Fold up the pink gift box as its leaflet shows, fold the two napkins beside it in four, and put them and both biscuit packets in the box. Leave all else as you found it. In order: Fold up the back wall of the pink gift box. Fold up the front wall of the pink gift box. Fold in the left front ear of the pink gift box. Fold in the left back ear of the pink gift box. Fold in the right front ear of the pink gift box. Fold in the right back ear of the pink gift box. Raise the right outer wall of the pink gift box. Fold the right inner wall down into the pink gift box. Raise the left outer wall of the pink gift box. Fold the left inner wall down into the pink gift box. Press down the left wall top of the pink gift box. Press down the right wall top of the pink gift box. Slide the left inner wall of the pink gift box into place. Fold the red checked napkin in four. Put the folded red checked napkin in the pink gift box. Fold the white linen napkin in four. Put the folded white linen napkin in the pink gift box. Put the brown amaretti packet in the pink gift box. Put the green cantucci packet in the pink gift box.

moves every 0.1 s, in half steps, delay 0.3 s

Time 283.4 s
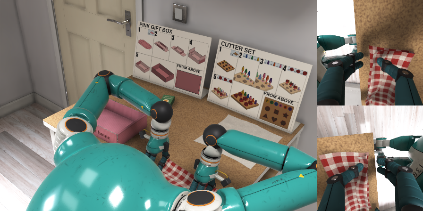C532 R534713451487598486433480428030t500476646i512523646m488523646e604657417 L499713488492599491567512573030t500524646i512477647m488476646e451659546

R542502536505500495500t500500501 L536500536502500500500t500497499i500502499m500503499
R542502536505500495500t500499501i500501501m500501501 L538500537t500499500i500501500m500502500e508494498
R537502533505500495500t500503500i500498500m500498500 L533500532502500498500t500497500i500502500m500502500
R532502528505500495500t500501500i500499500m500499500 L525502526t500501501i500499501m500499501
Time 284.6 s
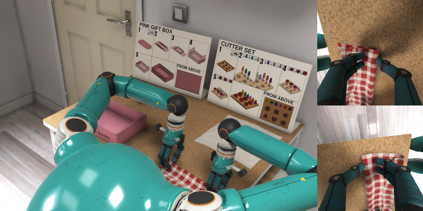C532 R551716467494600493432491427024t500479646i512520647m488520647e605659415 L513716502493600493567510574025t500521646i512480647m488480647e453661545

R500500500
R500504500 L500504500
R500510500 L500510500
R500512500 L500514498
R500512500 L500512498
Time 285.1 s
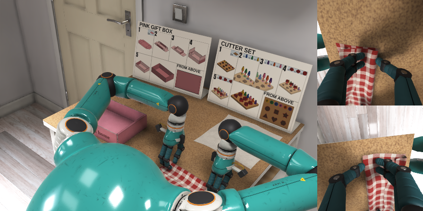C532 R551717467494600493432491427024t500479646i512520647m488520647e604660415 L514717502494600493567510574025t500521646i512480647m488480647e453661545

R498512498 L498510498500502500500
R498510498
R498506498t500498501 L500508498
L500506498
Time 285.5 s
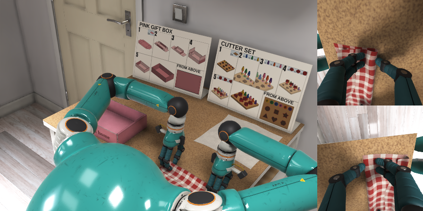C532 R552718467494600494432492427023t500480645i512520647m488520647e605660415 L514718503494600494567509574024t500520645i512480647m488480647e453662545

Rt500497501 L500504498
R500504498
hold
Lt500502501
hold
Rt500497501
Rt500502501i500496500m500496500 Lt500497501i500505500m500505500
Rt500504501i500495500m500495500 Lt500496501i500506500m500506500
Rt500504500i500495500m500495500 Lt500495500i500506500m500506500
Rt500505500i500495500m500495500 Lt500494500i500506500m500506500
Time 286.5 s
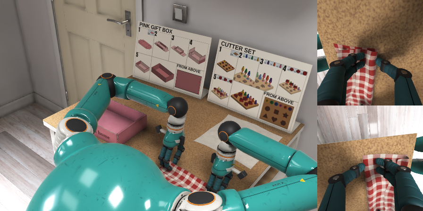C532 R551718467494600494432492427024t500479645i512520647m488520647e605660415 L514718503494600494567508573024t500521645i512480647m488480647e453662545

Rt500506500i500495500m500495500 Lt500493499i500506499m500506499
Ri500495500m500495500 L497504496i500506499m500506499
Rt500507499i500495500m500495500 Lt500493499i500506500m500506500
Rt500508499i500495500m500495500 Lt500494499i500505500m500505500
